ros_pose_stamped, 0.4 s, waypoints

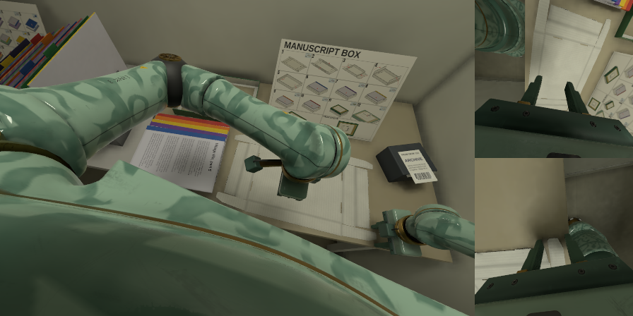R 324 -342 819, 1 0 -100, -96 -30 -1, 43. L 297 -12 1023, 18 2 -98, 97 16 19, 46. Base. Camera 89 25 1477, 41 18 -89, 41 -91 0
right_pose: {position: {x: 0.3242, y: -0.3421, z: 0.8189}, orientation: {x: -0.805, y: 0.594, z: -0.002, w: 0.002}}
right_gripper: {position: 0.0425}
left_pose: {position: {x: 0.2974, y: -0.0123, z: 1.0231}, orientation: {x: 0.645, y: 0.758, z: 0.069, w: 0.063}}
left_gripper: {position: 0.0460}
base: {forward: 0.0000, left: 0.0000, turn_left: 0.000}

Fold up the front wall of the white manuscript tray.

right_pose: {position: {x: 0.3244, y: -0.3420, z: 0.8109}, orientation: {x: -0.809, y: 0.588, z: -0.004, w: 0.004}}
